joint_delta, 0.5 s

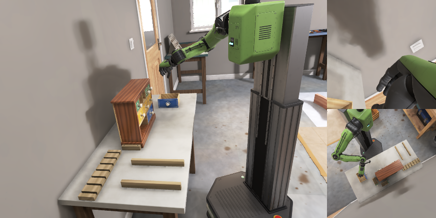R joints -21 65 130 -103 78, 348 -491 242, -8 -44 -89, 58 -75 32, 25, tips 15 27 124, 21 67 125, 4 67 125, -13 67 122. Torso joints 791. Base. Camera 665 911 663, -17 -89 -42, -96 24 -11

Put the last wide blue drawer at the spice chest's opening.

R585402392457629500t500500500i500500500m501500501r500500500
